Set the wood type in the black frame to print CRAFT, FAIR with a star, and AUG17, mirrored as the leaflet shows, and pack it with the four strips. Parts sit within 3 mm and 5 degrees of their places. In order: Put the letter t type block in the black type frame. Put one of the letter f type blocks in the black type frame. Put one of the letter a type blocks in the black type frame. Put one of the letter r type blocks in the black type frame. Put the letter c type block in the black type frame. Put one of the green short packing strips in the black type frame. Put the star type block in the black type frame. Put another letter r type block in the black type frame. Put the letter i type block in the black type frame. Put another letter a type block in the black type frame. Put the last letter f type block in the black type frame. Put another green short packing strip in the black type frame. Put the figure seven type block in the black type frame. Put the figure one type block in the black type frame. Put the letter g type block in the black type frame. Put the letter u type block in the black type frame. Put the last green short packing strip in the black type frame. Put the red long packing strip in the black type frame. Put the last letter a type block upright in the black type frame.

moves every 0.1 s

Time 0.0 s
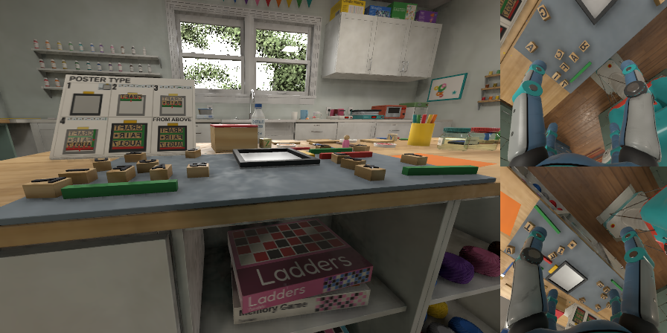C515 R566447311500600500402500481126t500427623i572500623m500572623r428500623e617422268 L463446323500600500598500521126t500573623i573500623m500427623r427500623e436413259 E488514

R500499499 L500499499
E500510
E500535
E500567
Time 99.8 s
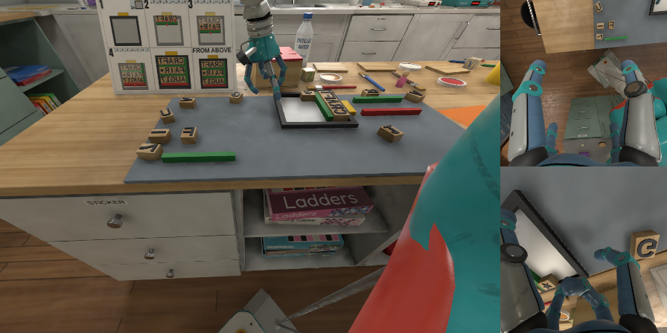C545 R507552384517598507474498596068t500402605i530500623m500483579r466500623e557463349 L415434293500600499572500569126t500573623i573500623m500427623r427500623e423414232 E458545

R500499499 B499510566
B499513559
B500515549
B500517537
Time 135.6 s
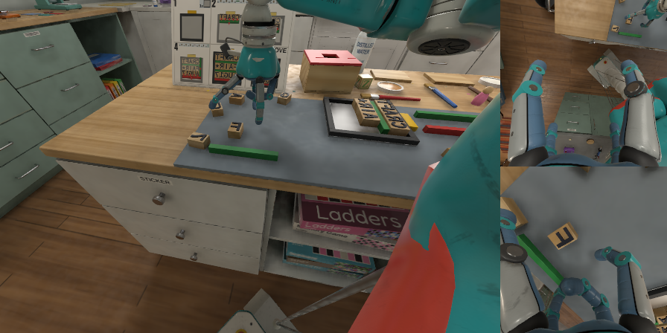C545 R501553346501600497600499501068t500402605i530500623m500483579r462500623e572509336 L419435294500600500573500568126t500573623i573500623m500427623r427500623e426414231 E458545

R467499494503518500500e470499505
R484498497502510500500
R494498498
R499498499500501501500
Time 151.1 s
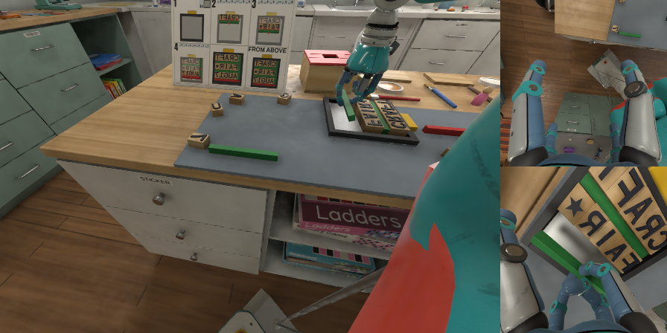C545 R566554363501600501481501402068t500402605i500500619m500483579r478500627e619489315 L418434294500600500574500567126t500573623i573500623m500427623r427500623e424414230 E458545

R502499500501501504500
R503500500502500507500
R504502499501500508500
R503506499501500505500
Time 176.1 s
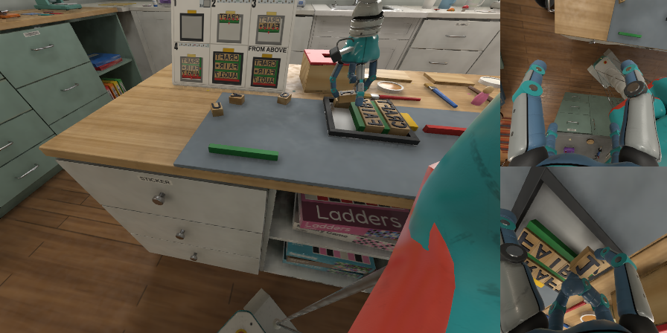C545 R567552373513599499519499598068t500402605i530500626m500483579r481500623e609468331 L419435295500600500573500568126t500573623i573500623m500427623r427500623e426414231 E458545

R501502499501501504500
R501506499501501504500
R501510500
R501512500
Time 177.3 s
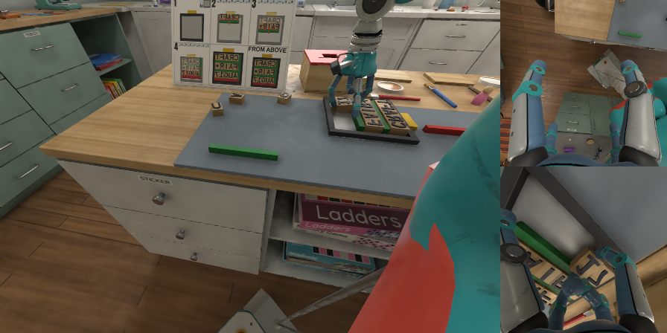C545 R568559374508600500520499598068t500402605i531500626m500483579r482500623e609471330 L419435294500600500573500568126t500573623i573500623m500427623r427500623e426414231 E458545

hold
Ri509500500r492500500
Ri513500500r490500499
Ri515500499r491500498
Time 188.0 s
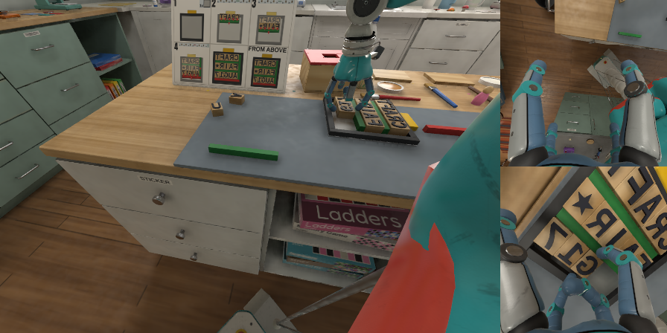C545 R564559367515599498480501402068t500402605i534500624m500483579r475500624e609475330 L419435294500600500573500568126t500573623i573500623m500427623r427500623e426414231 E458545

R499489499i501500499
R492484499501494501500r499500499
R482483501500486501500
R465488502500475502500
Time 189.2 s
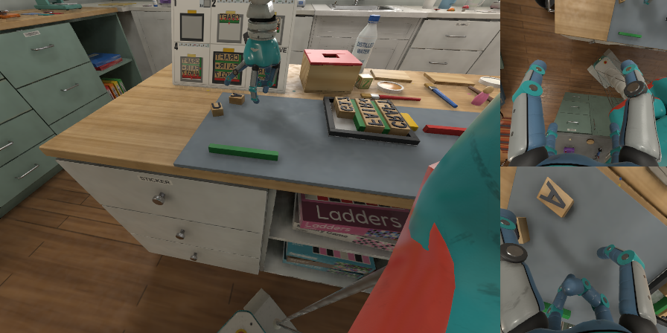C545 R504553370502600504594500467068t500402605i534500623m500483579r474500623e574491343 L419435295500600500573500568126t500573623i573500623m500427623r427500623e426414231 E458545

R440498503498457501500
R444498503498460501500
R450498502498465500500
R466498501499475500500
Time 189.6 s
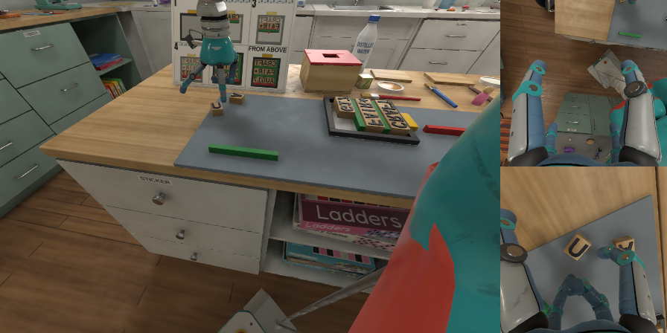C545 R480553371501600500597499523068t500402605i534500623m500483579r474500623e549492344 L419435295500600500573500568126t500573623i573500623m500427623r427500623e426414231 E458545

R483498500499487501500
R494498500500495501500
hold
hold
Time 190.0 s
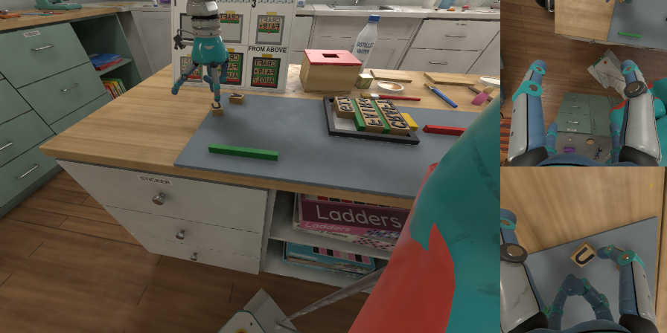C545 R477553371500600500595500530068t500402605i534500623m500483579r474500623e544492344 L419435294500600500573500568126t500573623i573500623m500427623r427500623e426414231 E458545

R501499500500500500500
hold
hold
hold
R501500499
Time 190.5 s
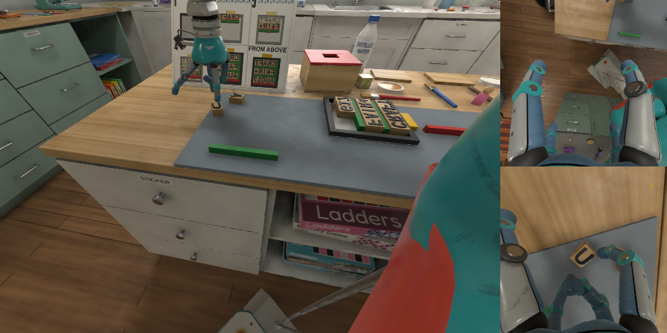C545 R477553371500600500595500530068t500402605i534500623m500483579r474500623e544492344 L419435294500600500573500568126t500573623i573500623m500427623r427500623e426414231 E458545

R501503499
R501508499500501500500
R500513498
R500515499
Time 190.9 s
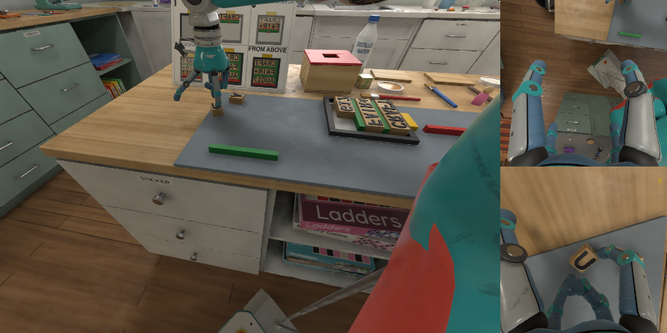C545 R477558371500600500596500529068t500402605i534500623m500483579r474500623e543493343 L419435295500600500573500568126t500573623i573500623m500427623r427500623e426414231 E458545

R501514499
R501509499
R500504499
R500501500
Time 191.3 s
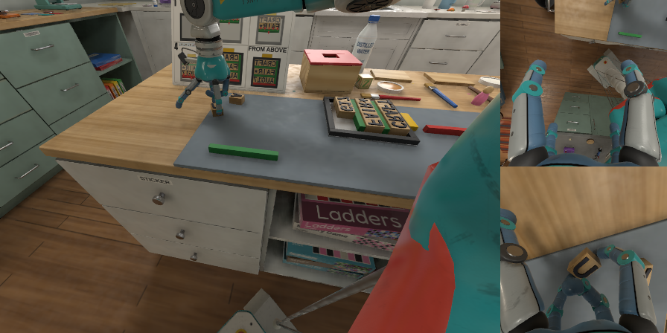C545 R477562371500600500596500529068t500402605i534500623m500483579r474500623e542496342 L419435294500600500573500568126t500573623i573500623m500427623r427500623e426414231 E458545

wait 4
R501498499
hold
R501498499
hold
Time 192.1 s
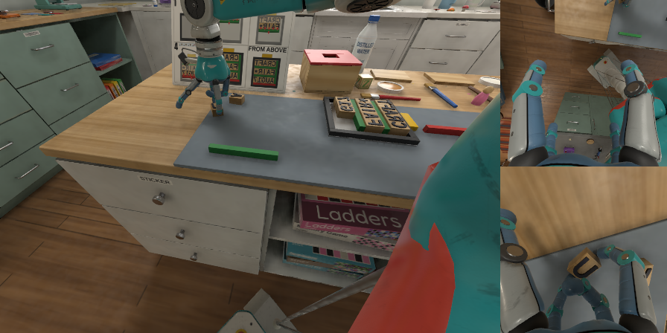C545 R477562371500600500596500529068t500402605i534500623m500483579r474500623e542496342 L419435294500600500573500568126t500573623i573500623m500427623r427500623e426414231 E458545

hold
Ri490500500r508500500
Ri489500500
hold
Ri492500500r506500500
Ri488500498r509500498
Ri486500497r513500497
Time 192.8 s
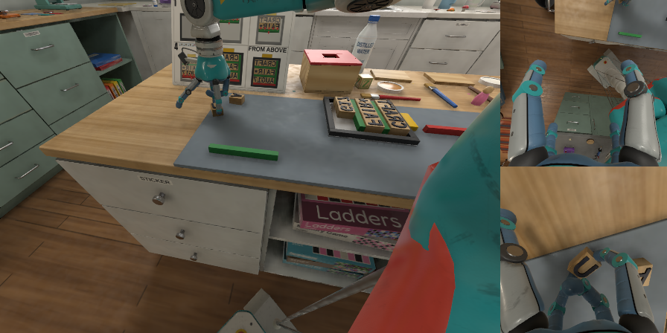C545 R477562371500600500596500529068t500402605i528500625m500483579r478500625e543496342 L419435294500600500573500568126t500573623i573500623m500427623r427500623e426414231 E458545

Ri487500497r516500495
Rr518500493
Rr519500492
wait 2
R501494500
R501488500
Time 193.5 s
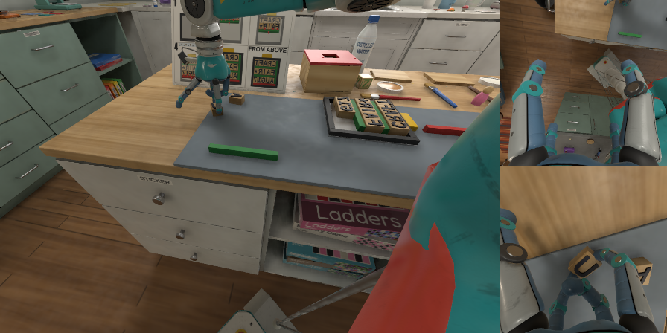C545 R478561371500600500596500529068t500402605i529500626m500483579r480500625e543495342 L419435295500600500573500568126t500573623i573500623m500427623r427500623e426414231 E458545

R500480500
R502475499500502500500
R511480497501508500500
R523491496501516500500
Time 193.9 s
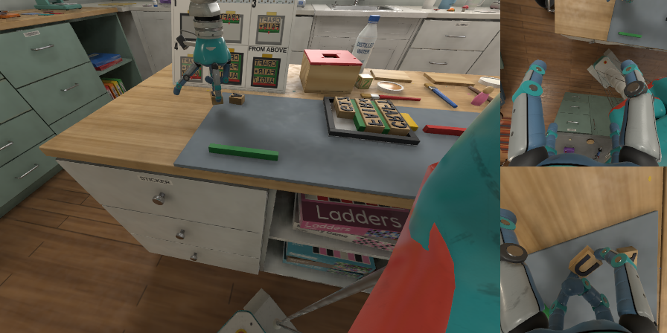C545 R479553371500600501597500524068t500402605i530500626m500483579r481500625e547492344 L419435294500600500573500568126t500573623i573500623m500427623r427500623e426414231 E458545

R539497494501526500500
R552498491502535500500
R558498490503540500500
R559498490503542499500
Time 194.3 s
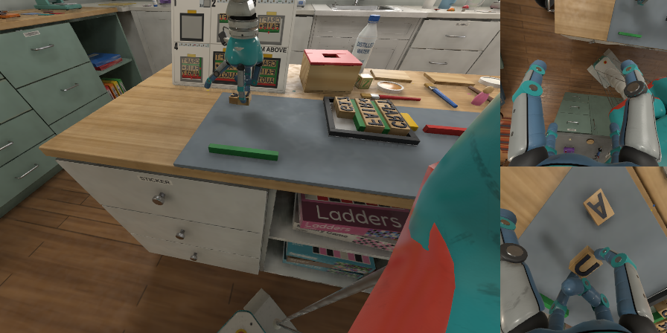C545 R500552368501600504597501475068t500402605i530500626m500483579r481500625e569491345 L419435294500600500573500568126t500573623i573500623m500427623r427500623e426414231 E458545

R559499490502543499500
R559499490502543498500
R560499490501542497500
R560499490501542497500
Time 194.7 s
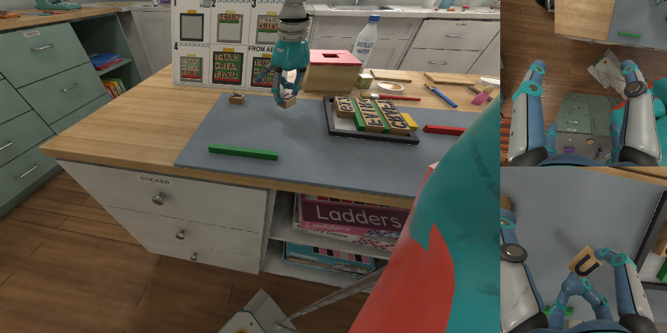C545 R527552364506600506562501422068t500402605i530500626m500483579r481500625e591485339 L419435294500600500573500568126t500573623i573500623m500427623r427500623e426414231 E458545

R559499491501543497500
R558499491501542497500
R554499491500539497500
R547499492500534497500
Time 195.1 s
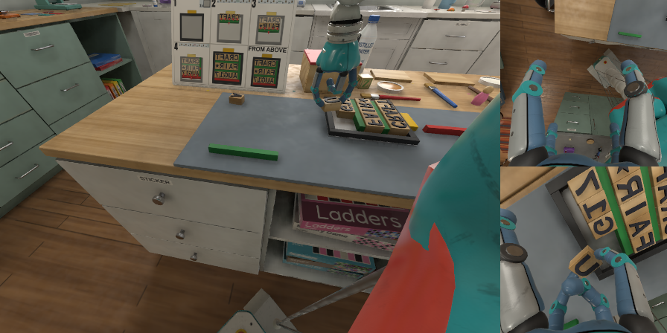C545 R552552360513599501504501400068t500402605i530500626m500483579r481500625e607473332 L419435294500600500573500568126t500573623i573500623m500427623r427500623e426414231 E458545

R532499495500523498500
R517499498500512499500
R507499499
hold
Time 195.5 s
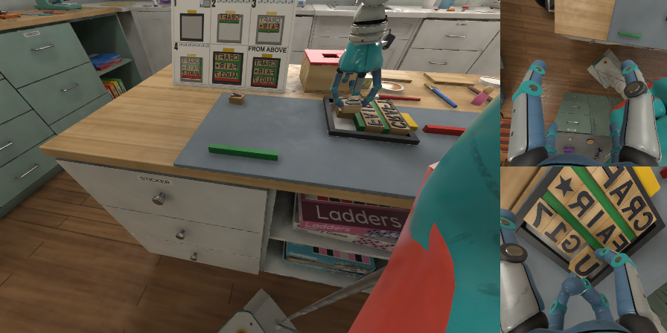C545 R562552358514599498481501402068t500402605i530500626m500483579r481500625e611467329 L419435295500600500573500568126t500573623i573500623m500427623r427500623e426414231 E458545

R500498499500500500500
hold
R500499500
hold
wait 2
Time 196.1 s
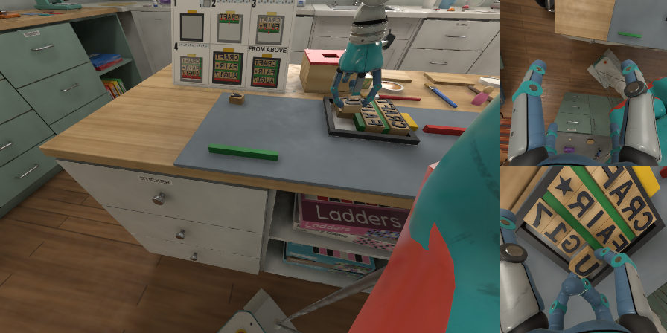C545 R562552358515599498481501402068t500402605i530500626m500483579r481500625e611467329 L419435294500600500573500568126t500573623i573500623m500427623r427500623e426414231 E458545

R499499500500500499500
R498500500499500498500
R498504500
R500508499500500499500
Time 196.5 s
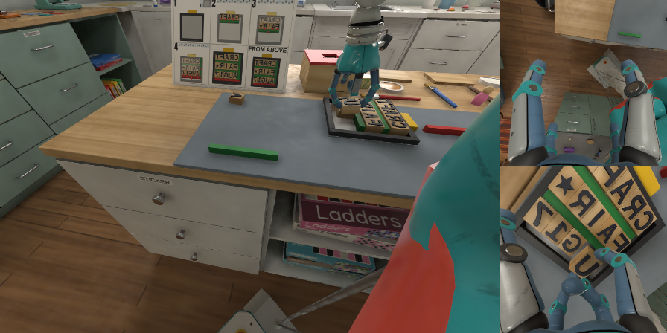C545 R561553359516599497481501402068t500402605i530500626m500483579r481500625e610469330 L419435295500600500573500568126t500573623i573500623m500427623r427500623e426414231 E458545

R501511499
R501512499
R502510500
R503507500
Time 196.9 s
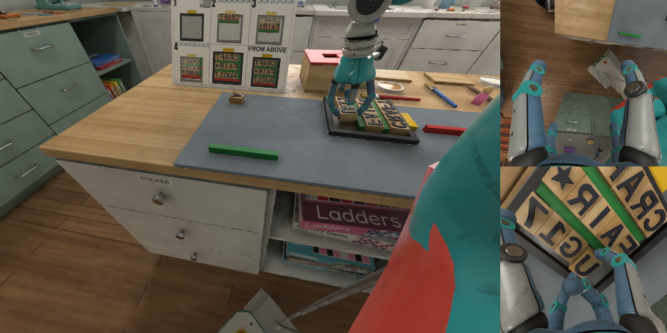C545 R561558359517599498481501402068t500402605i530500626m500483579r481500625e610473330 L419435295500600500573500568126t500573623i573500623m500427623r427500623e426414231 E458545

hold
R501500500
R501499501
R501499501
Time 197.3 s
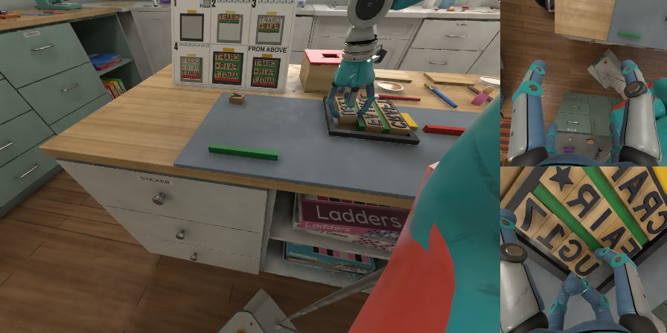C545 R562560359517599498481501402068t500402605i530500626m500483579r481500625e610474330 L419435294500600500573500568126t500573623i573500623m500427623r427500623e426414231 E458545

R501499501
hold
hold
Ri506500500r496500500
Ri512500500r493500500
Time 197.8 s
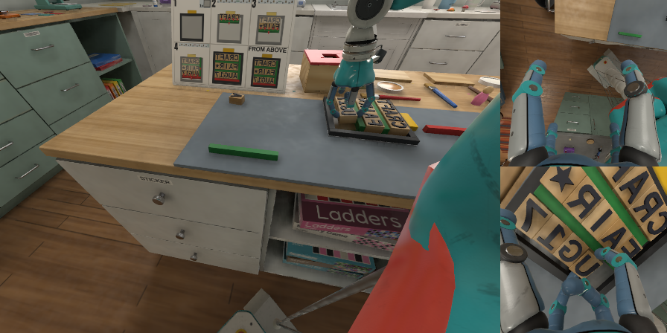C545 R562560359517599498481501402068t500402605i532500626m500483579r480500625e610474330 L419435294500600500573500568126t500573623i573500623m500427623r427500623e426414231 E458545

Ri515500499r490500500
Ri509500499r493500500
Ri502500499r498500500
Ri499500500r500500501
Ri495500500r502500501
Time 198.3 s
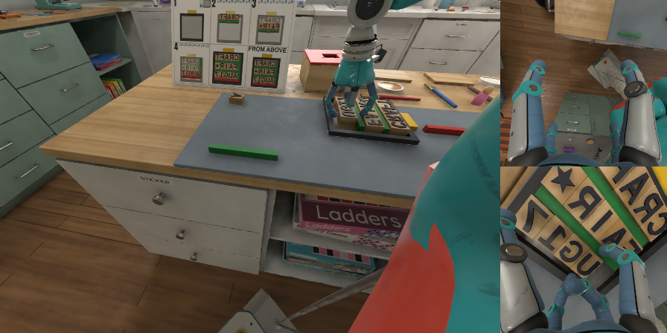C545 R562560359517599498481501402068t500402605i538500625m500483579r475500624e610474330 L419435294500600500573500568126t500573623i573500623m500427623r427500623e426414231 E458545

Ri492500500r503500501
Ri496500500r504500500
Ri499500500r501500500
Ri503500499r499500499
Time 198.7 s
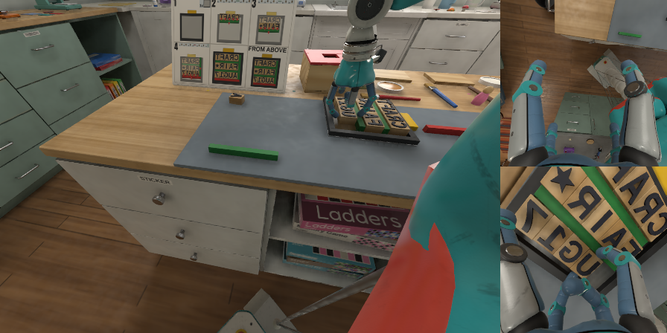C545 R562560359517599498481501402068t500402605i533500625m500483579r478500625e610474330 L419435294500600500573500568126t500573623i573500623m500427623r427500623e426414231 E458545

Rr497500499
R500498500
R500494500i501500499r498500499
R499489499i501500499
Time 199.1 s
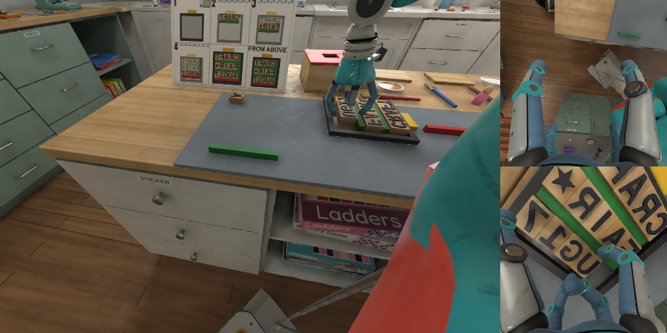C545 R562558359517599498481501402068t500402605i536500624m500483579r476500624e610473330 L419435294500600500573500568126t500573623i573500623m500427623r427500623e426414231 E458545

R493486496500496500500
R485485493500491501500
R470490487500482502500
R457495482500473503500
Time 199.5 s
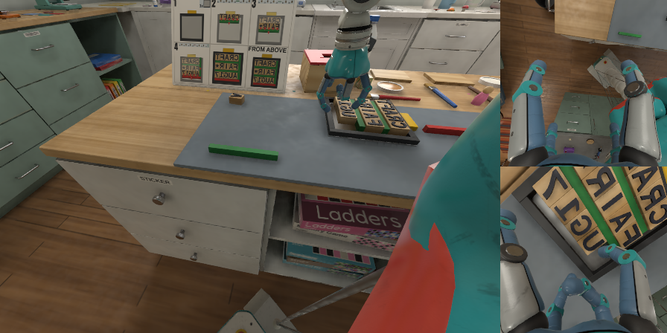C545 R552554355515599501502501400068t500402605i536500623m500483579r475500623e608473331 L419435294500600500573500568126t500573623i573500623m500427623r427500623e426414231 E458545

R449498478500469504500
R446499477499468504500
R445499477499467503500
R446499477498467503500
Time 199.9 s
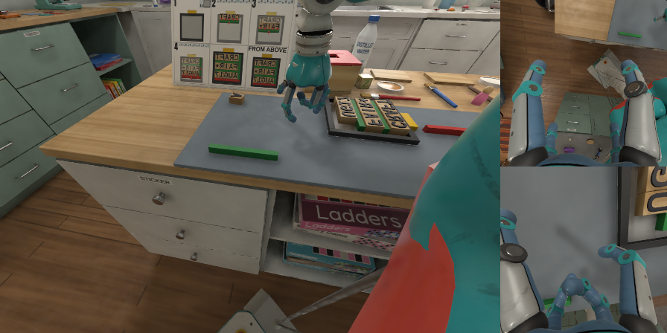C545 R528554345508600505549500413068t500402605i536500623m500483579r475500623e596486337 L419435294500600500573500568126t500573623i573500623m500427623r427500623e426414231 E458545

R446498477498467503500
R445498477498466503500
R446499478497467503500
R447499478497468503500
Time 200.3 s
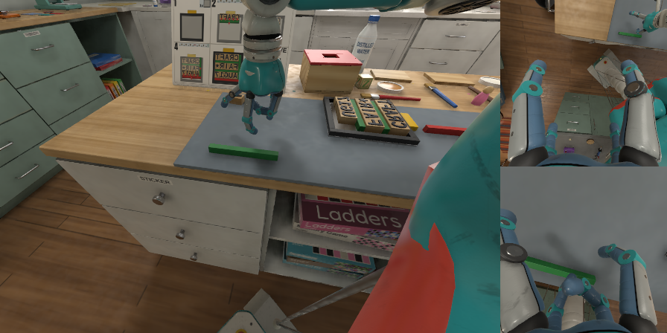C545 R503554335502600503586500448068t500402605i536500623m500483579r475500623e576496341 L419435295500600500573500568126t500573623i573500623m500427623r427500623e426414231 E458545

R450499479497470502500
R456499482497473501500
R471499488498482501500
R486499493499491501500
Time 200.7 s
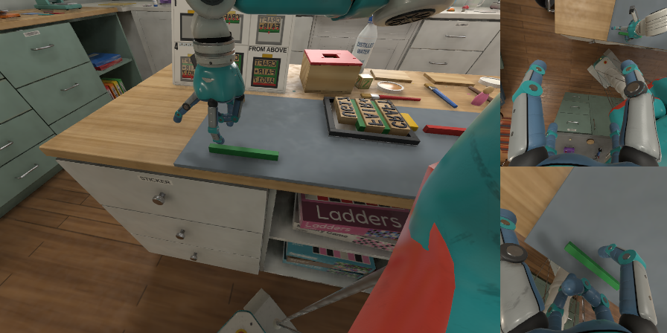C545 R487554329500600500598500480068t500402605i536500623m500483579r475500623e558500342 L419435294500600500573500568126t500573623i573500623m500427623r427500623e426414231 E458545

R495499496
R499499498500499500500
hold
hold
hold
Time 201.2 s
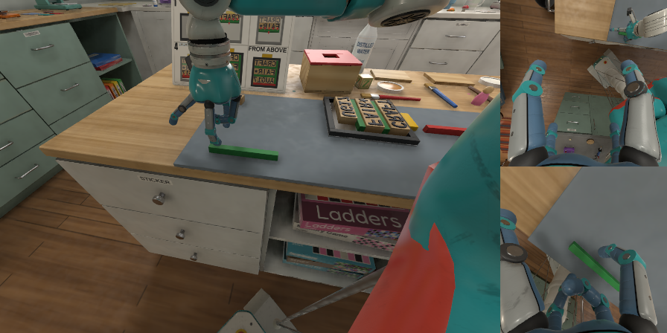C545 R486554328500600500598500482068t500402605i536500623m500483579r475500623e556500342 L419435295500600500573500568126t500573623i573500623m500427623r427500623e426414231 E458545

R500500499
R499502497500500501500
R499508496
R500513496
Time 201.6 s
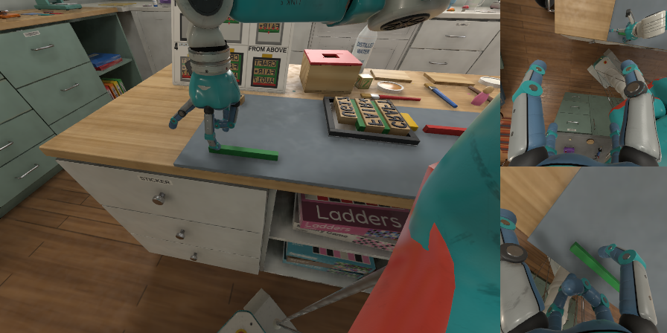C545 R485557327500600500598500482068t500402605i536500623m500483579r475500623e556501341 L419435294500600500573500568126t500573623i573500623m500427623r427500623e426414231 E458545

R500515498
R500514499
R501509500
R501504499
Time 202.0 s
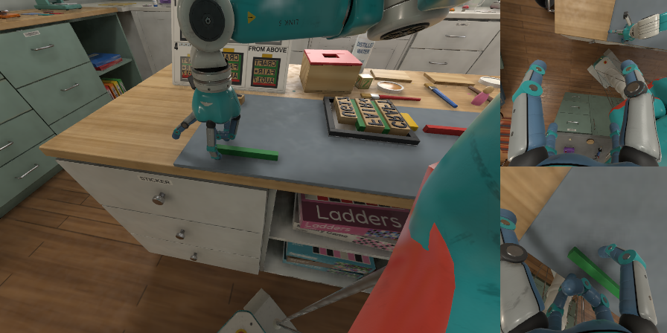C545 R485563327500600500598500482068t500402605i536500623m500483579r475500623e556504340 L419435294500600500573500568126t500573623i573500623m500427623r427500623e426414231 E458545

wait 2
R500499500
hold
Ri492500500r509500500
Ri491500503r509500501
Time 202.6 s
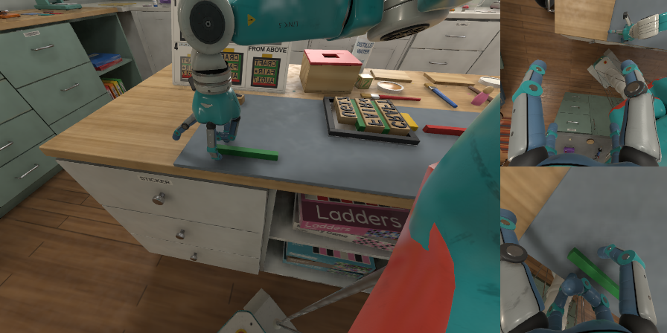C545 R485563327500600500598500482068t500402605i533500623m500483579r478500624e556504340 L419435294500600500573500568126t500573623i573500623m500427623r427500623e426414231 E458545

Ri491500503r509500501
Ri491500502r512500498
Ri487500499r513500496
Ri486500498r513500496
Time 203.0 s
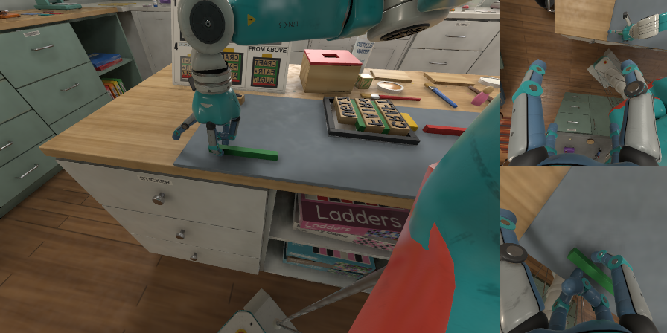C545 R485563327500600500598500482068t500402605i522500626m500483579r492500622e556504340 L419435294500600500573500568126t500573623i573500623m500427623r427500623e426414231 E458545

Ri488500497
Ri491500498r505500498
Ri487500495r508500496
Rr511500494
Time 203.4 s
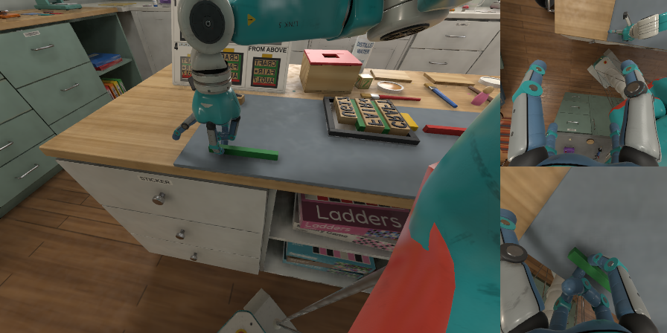C545 R485563327500600500598500482068t500402605i517500625m500483579r494500622e556504340 L419435294500600500573500568126t500573623i573500623m500427623r427500623e426414231 E458545

Rr514500491
Rr517500489
Rr517500488
R501498499r517500487
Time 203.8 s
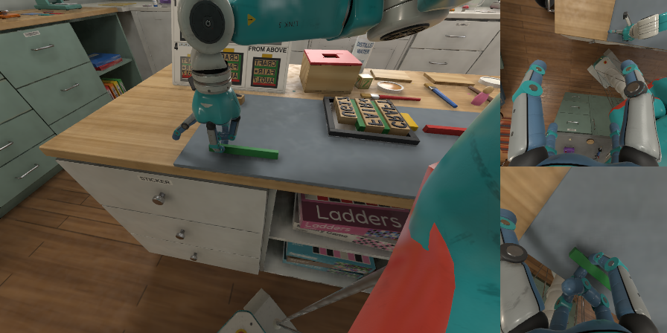C545 R485563327500600500598500482068t500402605i520500626m500483579r498500619e556504340 L419435294500600500573500568126t500573623i573500623m500427623r427500623e426414231 E458545

R501494499
R501488500
R500476500
R501468499
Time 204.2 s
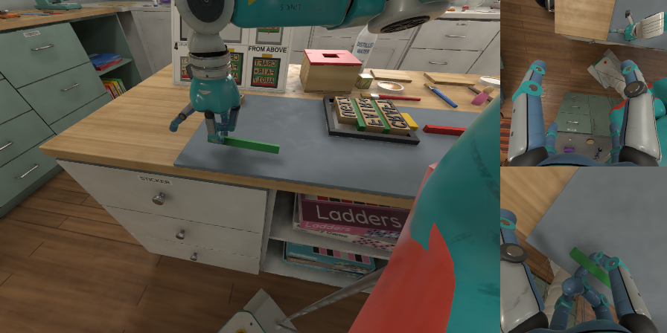C545 R485556327499600500598501482068t500402605i521500626m500483579r499500618e556502341 L419435294500600500573500568126t500573623i573500623m500427623r427500623e426414231 E458545

R503471500
R508480502
R521489508
R536496514
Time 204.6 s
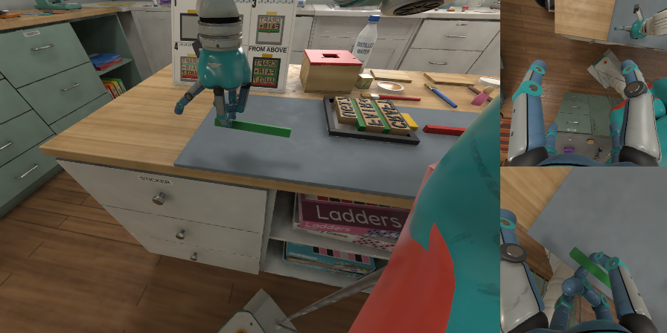C545 R492549329500600500598500482068t500402605i521500626m500483579r499500618e561497343 L419435295500600500573500568126t500573623i573500623m500427623r427500623e426414231 E458545

R547499518
R553499520
R555499520500501500500
R556499518
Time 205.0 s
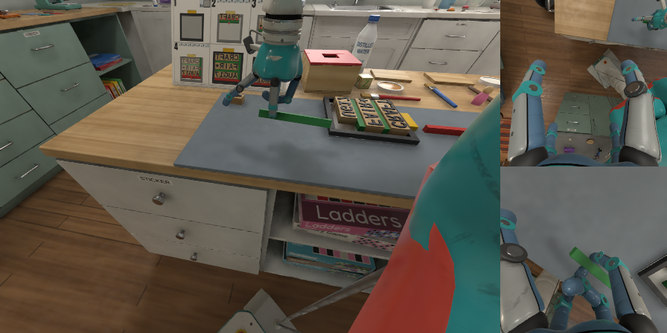C545 R515549338499600500598501481068t500402605i521500626m500483579r499500618e584488342 L419435294500600500573500568126t500573623i573500623m500427623r427500623e426414231 E458545

R559499514
R561499510
R562499505500501499500
R563500503
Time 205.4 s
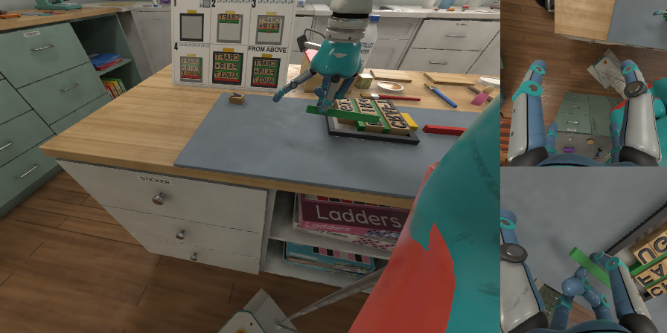C545 R542549342500600500598500481068t500402605i521500626m500483579r500500618e606470333 L419435294500600500573500568126t500573623i573500623m500427623r427500623e426414231 E458545

R560503503500501500500
R552504503
R535504502
R518503501
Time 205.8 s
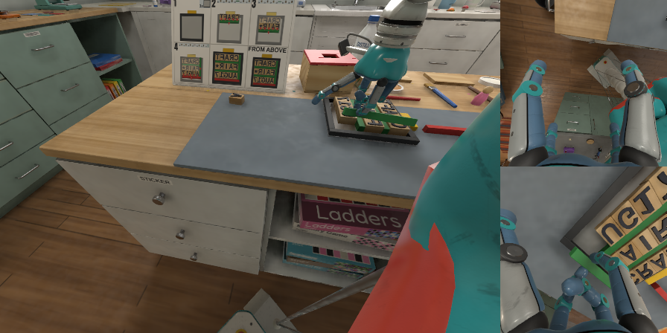C545 R561551344500600500598500480068t500402605i521500626m500483579r500500618e612451324 L419435294500600500573500568126t500573623i573500623m500427623r427500623e426414231 E458545

R507501501
hold
hold
hold
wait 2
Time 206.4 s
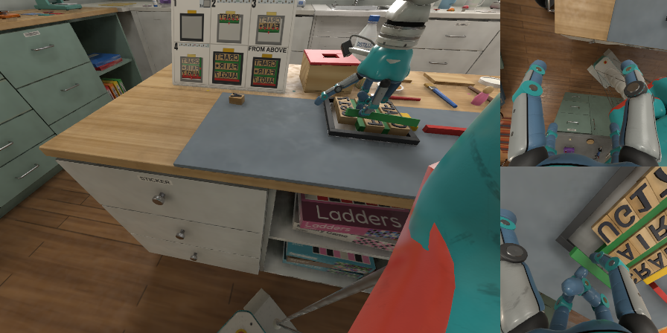C545 R562552344500600500598500480068t500402605i521500626m500483579r500500618e613450324 L419435294500600500573500568126t500573623i573500623m500427623r427500623e426414231 E458545

hold
hold
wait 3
R500500499
hold
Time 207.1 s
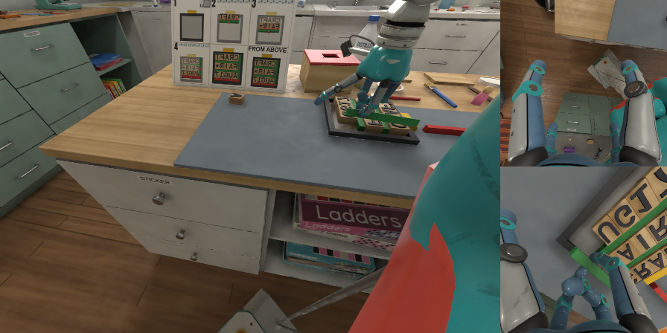C545 R562552344500600500598500480068t500402605i521500626m500483579r500500618e613450324 L419435294500600500573500568126t500573623i573500623m500427623r427500623e426414231 E458545

hold
hold
R500498499502500500500
R500498499504500500500
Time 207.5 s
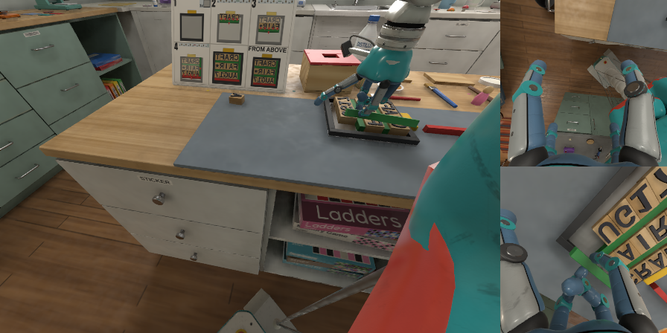C545 R562552344500600502598500480068t500402605i521500626m500483579r500500618e613450324 L419435294500600500573500568126t500573623i573500623m500427623r427500623e426414231 E458545

R501499498506500499500
R501499497507500498500
R501499497508500498500
R500499498509500498500
